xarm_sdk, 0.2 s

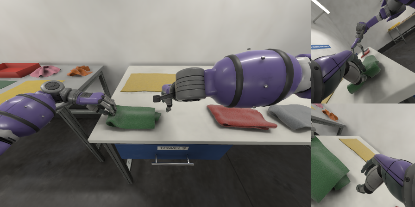R 559 -47 868, 17 2 -99, 97 16 17, 40, tips 15 19 124, 21 75 125, 4 74 125, -12 75 122. L 536 202 834, 0 -54 -84, 0 84 -54, 4, tips 14 -40 123, 22 -58 125, 4 -59 125, -13 -54 122. Base. Head 0 40. Camera 209 0 1170, 76 0 -65, 0 -100 0
right.set_servo_cartesian([559.2, -47.1, 867.5, 170.2, 0.4, 99.6])
right.set_gripper_position(354)
right.move_thumb(15.0, 19.3, 124.2)
right.move_index(21.1, 74.7, 125.2)
right.move_middle(4.0, 74.0, 125.1)
right.move_ring(-12.4, 75.0, 121.9)
left.set_servo_cartesian([536.1, 201.5, 833.8, -147.0, 0.1, 180.0])
left.set_gripper_position(33)
left.move_thumb(13.5, -39.9, 122.9)
left.move_index(21.7, -58.4, 125.1)
left.move_middle(4.1, -58.9, 125.5)
left.move_ring(-13.0, -54.0, 122.2)
base.move(0.0, 0.0, 0.0)
head.move(0.1, 40.2)

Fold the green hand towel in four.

right.set_servo_cartesian([567.8, -34.3, 859.0, 167.2, 0.7, 92.5])
right.set_gripper_position(352)
right.move_thumb(15.1, 19.2, 124.2)
right.move_index(21.1, 74.9, 125.2)
right.move_middle(4.0, 74.1, 125.2)
right.move_ring(-12.4, 74.9, 121.8)
left.set_servo_cartesian([536.2, 201.7, 833.6, -147.0, 0.1, 180.0])
left.set_gripper_position(0)
left.move_thumb(17.5, -58.2, 115.2)
left.move_index(19.9, -46.9, 121.1)
left.move_middle(4.4, -52.0, 122.6)
left.move_ring(-12.8, -53.8, 121.8)
base.move(0.0, -0.1, 0.0)
